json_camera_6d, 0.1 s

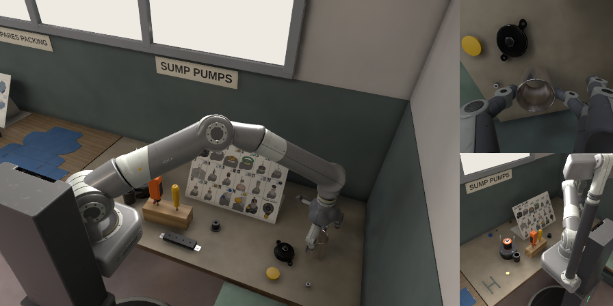R 320 305 1163, 1 83 56, 62 -45 64, 65, tips 0 -46 174, 30 102 173, 0 42 175, -30 99 175. Base. Camera 1029, 4 -81 -59
{"arm": {"position": [0.320, 0.305, 1.163], "rotation": [-0.783, -0.347, 0.516, 0.622, -0.446, 0.644], "gripper": 0.065, "thumb": [0.000, -0.046, 0.174], "index": [0.030, 0.102, 0.173], "middle": [0.000, 0.042, 0.175], "ring": [-0.030, 0.099, 0.175]}, "base": [0.000, 0.000, 0.000]}

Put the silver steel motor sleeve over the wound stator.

{"arm": {"position": [0.274, 0.264, 1.163], "rotation": [-0.783, -0.347, 0.516, 0.622, -0.442, 0.647], "gripper": 0.051, "thumb": [0.000, -0.031, 0.171], "index": [0.030, 0.102, 0.173], "middle": [0.000, 0.022, 0.171], "ring": [-0.030, 0.098, 0.175]}, "base": [0.000, 0.000, 0.000]}
